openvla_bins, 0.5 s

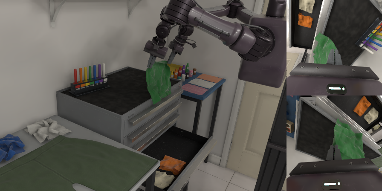R 155 -201 1548, -40 81 44, 8 51 -86, 2. L 36 -159 1379, -29 76 58, -91 -41 8, 2. Base. Camera 1545, 7 -92 -39

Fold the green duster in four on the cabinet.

104 134 148 124 131 121 0 105 133 146 122 131 121 0 128 128 128
